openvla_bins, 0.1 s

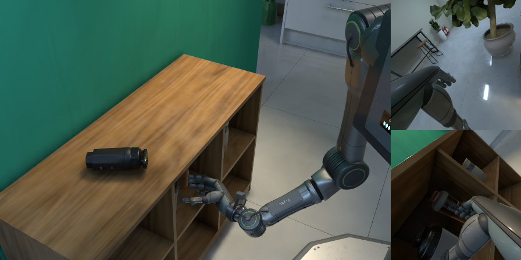R -20 201 1386, -99 -8 13, 15 -50 85, 104, tips 18 -5 148, 25 116 149, 5 117 149, -15 117 145, -33 117 125. L -83 389 565, 0 79 61, 97 -15 20, 114, tips 18 13 147, 25 -124 148, 5 -125 149, -15 -125 145, -33 -123 122. Camera 1451, 0 -79 -61

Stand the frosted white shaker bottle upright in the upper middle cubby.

132 123 131 115 132 132 231 128 128 128 128 128 128 128 128 128 128 128 128 128 128 128 128 128 128 128 128 128 255 128 128 128 128 128 128 128 128 128 128 128 128 128 128 128
